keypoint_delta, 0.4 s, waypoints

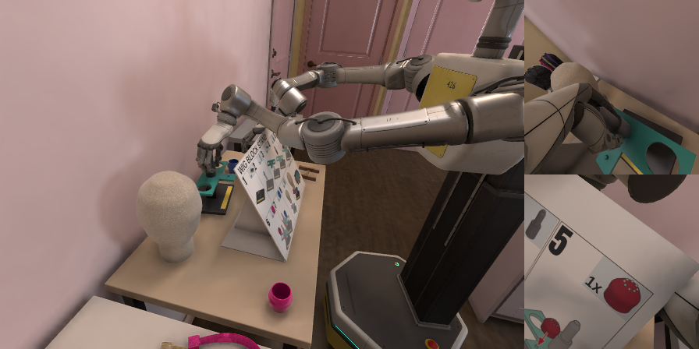R 21 439 934, -1 100 -9, -100 0 9, 104, tips 8 -19 128, 25 122 129, 6 122 130, -11 123 126. L -151 416 763, 0 100 1, 56 -1 83, 32, tips 15 -26 134, 25 -75 135, 6 -74 135, -11 -72 131. Base. Camera 558, 3 50 86, 100 -5 0

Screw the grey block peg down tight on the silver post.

R500500499t500500500r500499501 L501500500499500475502499520t501488497i499505499m500501499r500500500 B500500500
